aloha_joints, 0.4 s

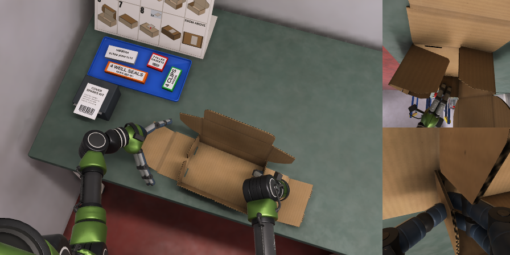R joints -18 -2 85 -33 -73 -55, 522 -124 899, 42 24 -88, -3 97 25, 0, tips 0 -7 143, 12 6 147, -12 8 146. L joints 23 0 77 65 -60 150, 495 195 935, 5 -76 -65, 100 3 4, 126, tips 0 101 128, 12 -102 129, -12 -102 129. Torso joints 823. Base. Camera 140 -11 2218, 34 11 -94, 30 -95 0
[0.403, -0.003, 1.348, 1.134, -1.046, 2.627, 1.00, 0.000, 0.101, 0.128, 0.012, -0.102, 0.129, -0.012, -0.102, 0.129, -0.311, -0.027, 1.482, -0.575, -1.282, -0.963, 0.00, 0.000, -0.007, 0.143, 0.012, 0.006, 0.147, -0.012, 0.008, 0.146, 0.823, 0.000, 0.000, 0.000]

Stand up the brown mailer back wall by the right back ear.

[0.266, 0.019, 1.156, 1.309, -0.884, 2.491, 1.00, 0.000, 0.103, 0.126, 0.012, -0.102, 0.129, -0.012, -0.102, 0.128, -0.309, -0.018, 1.461, -0.572, -1.280, -0.965, 0.00, 0.000, 0.004, 0.139, 0.012, -0.016, 0.133, -0.012, -0.009, 0.139, 0.823, 0.000, 0.000, 0.000]
